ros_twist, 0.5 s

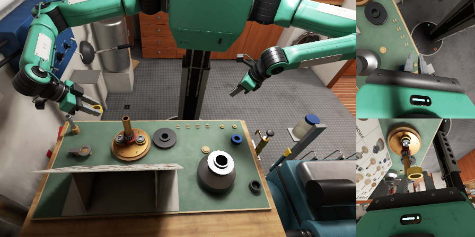R 511 -384 1152, -29 57 -77, -90 -44 1, 40. L 339 144 1143, -21 -37 -90, -89 46 1, 14. Base. Camera 980 -78 1685, -65 0 -76, -7 100 6

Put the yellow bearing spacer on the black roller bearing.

right_twist: {linear: {x: -0.009, y: 0.182, z: -0.019}, angular: {x: 0.00, y: 0.00, z: -0.26}}
right_gripper: {position: 0.032}
left_twist: {linear: {x: 0.000, y: 0.001, z: 0.000}, angular: {x: 0.00, y: 0.00, z: 0.00}}
left_gripper: {position: 0.014}
cmd_vel: {linear: {x: 0.000, y: 0.000}, angular: {z: 0.000}}
